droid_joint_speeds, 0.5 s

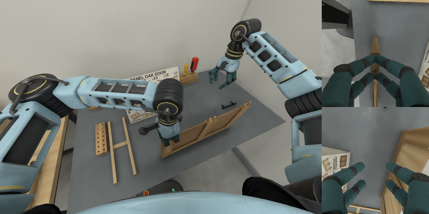R joints 82 52 -63 80 -99 109 -6, 534 -346 319, 0 0 -100, -86 -51 0, 36, tips 18 -26 132, 19 26 131, -19 26 131, -19 -26 131. L joints 91 10 -86 115 -88 92 122, 299 -50 266, 0 -2 -100, 96 29 0, 0, tips 18 6 130, 19 -7 130, -19 -10 131, -19 9 131. Torso joints 772. Base. Camera 129 -9 666, 62 -6 -78, -10 -99 0

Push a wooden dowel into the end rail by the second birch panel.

[0.00, 0.00, 0.00, 0.00, 0.00, 0.00, 0.00, 0.68, 0.000, 0.000, 0.000, 0.000, 0.000, 0.000, 0.000, 0.000, 0.000, 0.000, 0.000, 0.000, 0.00, 0.00, 0.00, 0.00, 0.00, 0.00, 0.00, 0.87, 0.000, 0.018, 0.003, 0.000, -0.021, 0.004, 0.000, -0.022, 0.004, 0.000, 0.024, 0.004, 0.000, 0.000, 0.000, 0.000]
